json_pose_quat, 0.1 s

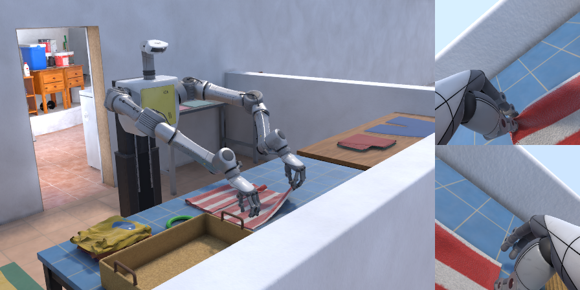R 858 -133 69, 5 0 -100, 100 0 5, 45, tips 14 19 133, 27 83 138, 5 78 136, -11 81 132. L 849 193 76, 7 0 -100, -100 0 -7, 0, tips 17 -41 135, 26 -54 136, 4 -52 136, -11 -51 131. Base. Camera 1906 -1326 810, -69 67 -28, 71 71 -3
{"right": {"position": [0.858, -0.133, 0.069], "rotation": [0.019, 0.706, 0.708, 0.017], "gripper": 0.045, "thumb": [0.014, 0.019, 0.133], "index": [0.027, 0.083, 0.138], "middle": [0.005, 0.078, 0.136], "ring": [-0.011, 0.081, 0.132]}, "left": {"position": [0.849, 0.193, 0.076], "rotation": [0.025, -0.706, 0.707, -0.022], "gripper": 0.000, "thumb": [0.017, -0.041, 0.135], "index": [0.026, -0.054, 0.136], "middle": [0.004, -0.052, 0.136], "ring": [-0.011, -0.051, 0.131]}, "base": [0.000, 0.000, 0.000]}

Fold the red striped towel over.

{"right": {"position": [0.862, -0.131, 0.063], "rotation": [0.013, 0.706, 0.708, 0.014], "gripper": 0.052, "thumb": [0.013, 0.016, 0.133], "index": [0.025, 0.085, 0.136], "middle": [0.006, 0.084, 0.136], "ring": [-0.011, 0.085, 0.131]}, "left": {"thumb": [0.023, -0.082, 0.114], "index": [0.019, -0.032, 0.125], "middle": [0.006, -0.041, 0.129]}}
